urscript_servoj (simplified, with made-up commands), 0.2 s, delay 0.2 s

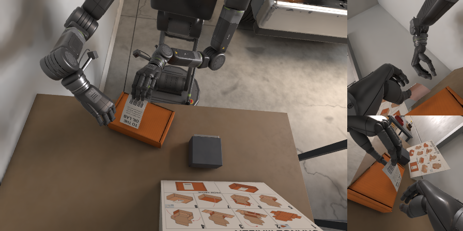R joints 65 27 -35 69 72 -83 -50, 611 -179 941, 13 -3 -99, 32 95 1, 6, tips 15 36 124, 21 57 125, 4 57 125, -13 58 122, -27 60 110. L joints 25 -1 -53 102 -62 -50 61, 524 -87 965, 88 -11 -47, -46 13 -88, 16, tips 15 -31 125, 21 -62 125, 4 -62 126, -13 -62 122, -28 -65 109. Torso joints 277. Base. Camera 854 47 1570, -43 2 -90, -18 98 10
right: servoj([1.1263, 0.4647, -0.6127, 1.1994, 1.2636, -1.4572, -0.8749])
right: rq_move(239)
right: set_thumb([0.015, 0.036, 0.124])
right: set_index([0.021, 0.057, 0.125])
right: set_middle([0.004, 0.057, 0.125])
right: set_ring([-0.013, 0.058, 0.122])
right: set_little([-0.027, 0.060, 0.110])
left: servoj([0.4289, -0.0141, -0.9262, 1.7873, -1.0774, -0.8710, 1.0581])
left: rq_move(212)
left: set_thumb([0.015, -0.031, 0.125])
left: set_index([0.021, -0.062, 0.125])
left: set_middle([0.004, -0.062, 0.126])
left: set_ring([-0.013, -0.062, 0.122])
left: set_little([-0.028, -0.065, 0.109])
set_torso([0.277])
set_base([0.000, 0.000, 0.0000])

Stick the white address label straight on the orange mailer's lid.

right: rq_move(238)
right: set_thumb([0.015, 0.035, 0.125])
right: set_little([-0.027, 0.060, 0.109])
left: servoj([0.4175, -0.0157, -0.9288, 1.7727, -1.1062, -0.8701, 1.0814])
left: set_thumb([0.015, -0.031, 0.124])
left: set_middle([0.004, -0.063, 0.126])
left: set_ring([-0.013, -0.063, 0.122])
set_base([0.000, 0.000, 0.0001])
